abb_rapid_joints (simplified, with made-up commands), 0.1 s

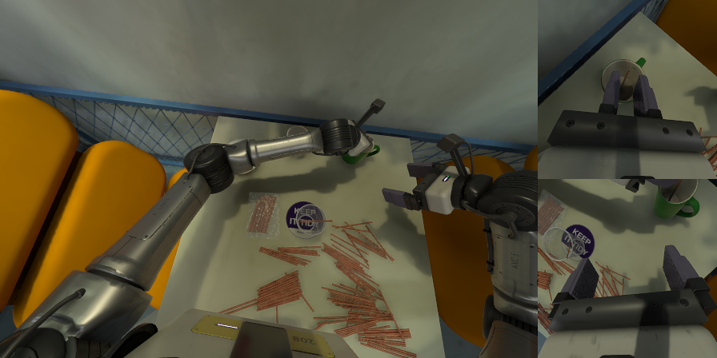R joints 17 54 0 134 -101 90 -3, 412 -294 209, 40 46 -79, 75 -66 -2, 94. L joints 65 -3 -76 75 -138 45 24, 581 -240 137, 46 -69 -57, -83 -55 0, 22. Torso joints 249. Camera 215 8 622, 36 5 -93, 14 -99 0
T_ROB_R: MoveAbsJ [17.0,54.2,0.3,133.9,-101.3,89.6,-2.5], v10, fine, tool0;
T_ROB_R: g_MoveTo 94.0;
T_ROB_L: MoveAbsJ [65.3,-3.4,-75.8,74.6,-137.7,44.6,23.7], v10, fine, tool0;
T_ROB_L: g_MoveTo 22.2;
Set_torso [248.7];

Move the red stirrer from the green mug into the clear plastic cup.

T_ROB_L: MoveAbsJ [65.8,-6.7,-76.1,68.5,-136.2,42.3,21.2], v300, fine, tool0;
T_ROB_L: g_MoveTo 19.2;
